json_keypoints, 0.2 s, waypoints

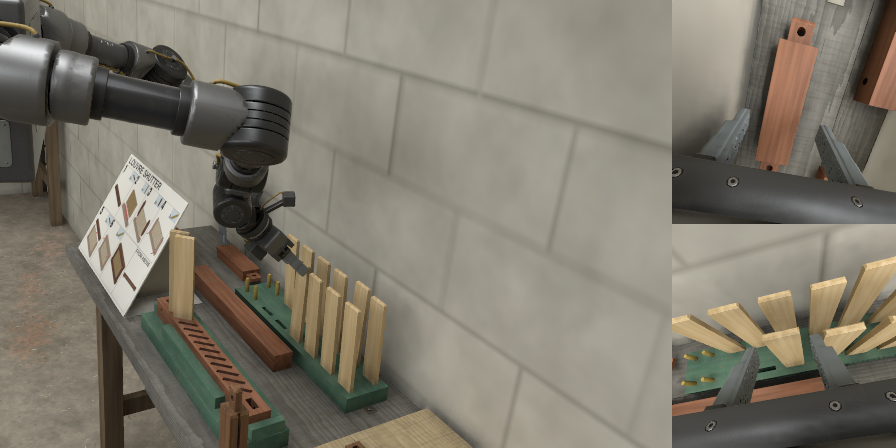R 602 -38 217, 68 16 -71, 23 -97 0, 56. L 582 417 88, 3 -17 -98, -97 -23 1, 72. Base. Camera 214 -1238 790, 34 87 -35, 94 -33 10
{"right": {"points": [519.7, -57.6, 303.0, 592.8, -1.6, 217.3, 610.4, -75.2, 217.6]}, "left": {"points": [578.2, 437.5, 205.7, 537.6, 406.4, 87.8, 627.1, 427.8, 87.3]}, "base": [0.0, 0.0, 0.000]}

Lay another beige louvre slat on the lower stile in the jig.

{"right": {"points": [537.0, -52.0, 291.4, 608.8, 3.3, 204.1, 626.3, -70.4, 204.7]}, "left": {"points": [578.3, 437.8, 205.5, 537.7, 406.6, 87.6, 627.2, 428.0, 87.1]}}
